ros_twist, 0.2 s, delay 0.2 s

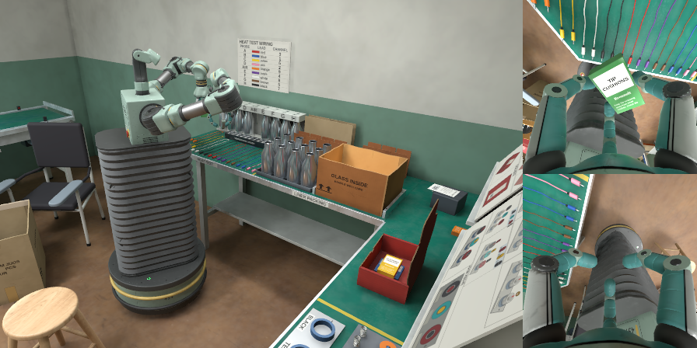R 360 -171 270, 0 0 -100, -94 -34 0, 40, tips 0 -28 133, 24 14 133, -24 14 133. L 365 173 261, 0 0 -100, 93 -36 0, 54, tips 0 44 147, 25 -16 146, -27 -16 146. Base. Camera -184 -1812 801, 38 82 -41, 91 -42 1

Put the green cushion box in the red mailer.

right_twist: {linear: {x: 0.000, y: 0.000, z: 0.000}, angular: {x: 0.00, y: 0.00, z: 0.00}}
right_gripper: {position: 0.040}
right_thumb: {thumb_x: 0.000, thumb_y: 0.000, thumb_z: 0.000}
right_index: {index_x: 0.000, index_y: 0.000, index_z: 0.000}
right_middle: {middle_x: 0.000, middle_y: 0.000, middle_z: 0.000}
left_twist: {linear: {x: 0.005, y: 0.000, z: -0.004}, angular: {x: 0.01, y: -0.01, z: 0.04}}
left_gripper: {position: 0.039}
left_thumb: {thumb_x: 0.000, thumb_y: 0.000, thumb_z: 0.000}
left_index: {index_x: 0.000, index_y: 0.000, index_z: 0.000}
left_middle: {middle_x: 0.000, middle_y: 0.000, middle_z: 0.000}
cmd_vel: {linear: {x: 0.000, y: 0.000}, angular: {z: 0.00}}
